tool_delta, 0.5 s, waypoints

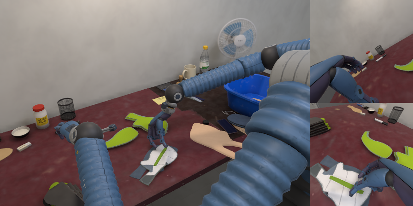R 10 768 997, 11 79 -60, -83 41 38, 21, tips 16 15 144, 15 69 142, 6 33 80, -9 31 70. L -297 622 821, -17 89 42, 68 41 -60, 92, tips 15 12 141, 23 -95 143, 6 -95 142, -10 -96 137. Camera 1550, -1 49 87, 100 2 0

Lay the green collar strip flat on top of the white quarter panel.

R521472442493501500501t499498500i499500500m500501500r500501500 L500500500500500500501t500500500i500500500m500500500
